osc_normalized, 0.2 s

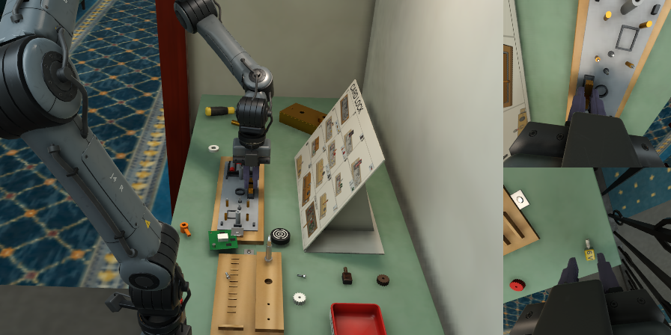R 171 -512 56, 0 1 -100, -22 -98 -1, 36. L 304 74 53, 0 0 -100, -100 0 0, 12. Base. Camera 312 -1083 849, -1 84 -54, 100 2 2

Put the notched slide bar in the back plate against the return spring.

[-0.007, -0.042, -0.009, -0.005, -0.003, -0.028, 0.24, 0.000, 0.000, 0.000, 0.000, 0.000, 0.000, 0.84, 0.000, 0.000, 0.000]
